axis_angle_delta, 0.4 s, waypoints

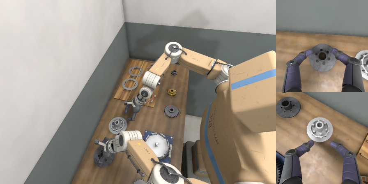R 538 -131 78, 50 22 -84, 41 -91 0, 44, tips 0 -31 146, 0 30 146. L 640 104 86, 64 1 -77, 2 -100 0, 54, tips 0 36 146, 0 -35 147. Base. Camera 360 302 896, 14 -60 -79, -99 -16 -5

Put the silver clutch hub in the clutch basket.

right position: 4.4 2.8 0.3; rotation: -0.94 0.30 0.15 0.1; thumb: 0.0 0.0 0.0; index: 0.0 -0.1 0.0
left position: 0.0 0.0 0.0; gripper: 5.4; thumb: 0.0 -0.1 0.0; index: 0.0 0.0 0.0
base: 0.0 0.0 0.0
